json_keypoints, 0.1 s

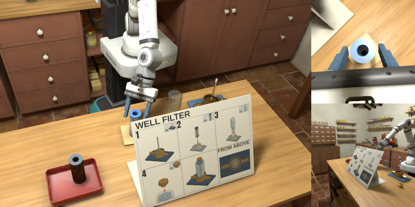R 570 -286 101, 35 -44 -83, -78 -63 1, 63. Camera 1261 -674 956, -59 40 -70, 51 86 6
{"arm": {"points": [528.4, -232.9, 200.7, 602.2, -259.7, 101.0, 537.9, -311.6, 101.6]}}

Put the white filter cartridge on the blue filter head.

{"arm": {"points": [532.2, -237.4, 183.3, 606.3, -264.2, 83.8, 541.9, -316.1, 84.3]}}
